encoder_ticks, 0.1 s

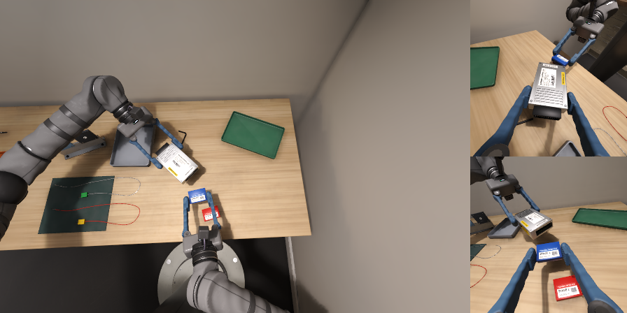R joints -2 31 -57 141 127 77 27, 385 -36 882, 85 32 -42, 35 -94 -1, 53. L joints 58 30 -58 72 -107 114 -127, 516 83 904, -43 -65 -63, -82 57 -2, 74. Camera 294 -156 1550, 35 3 -94, 12 -99 1
2020,2401,1396,3653,3488,2925,2355,53,2706,2389,1389,2864,828,3348,607,74

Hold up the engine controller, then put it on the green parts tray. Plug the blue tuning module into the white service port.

2125,2400,1368,3641,3639,2899,2301,40,2808,2380,1269,2751,819,3484,380,60
